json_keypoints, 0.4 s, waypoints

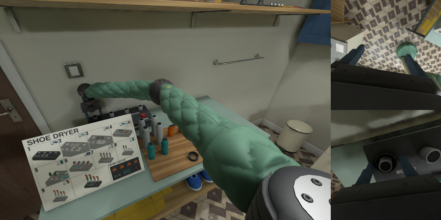R 1048 -117 91, 10 -3 -99, -17 -99 1, 70. L 528 693 539, 0 0 -100, 0 -100 0, 110. Base. Head -35 33. Camera 136 -46 662, 68 -49 -54, -58 -81 1
{"right": {"points": [1036.1, -114.3, 210.6, 1055.3, -73.1, 90.8, 1040.3, -161.8, 91.6]}, "left": {"points": [528.0, 693.5, 658.8, 527.7, 628.2, 539.0, 527.6, 758.2, 538.7]}, "base": [0.0, 0.0, 0.000], "head": [-0.619, 0.570]}

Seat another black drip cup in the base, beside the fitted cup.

{"right": {"points": [1025.0, -121.5, 299.5, 1044.4, -80.2, 179.8, 1029.3, -168.8, 180.5]}, "left": {"points": [527.9, 693.5, 658.9, 527.6, 628.3, 539.0, 527.5, 758.3, 538.8]}, "head": [-0.618, 0.570]}
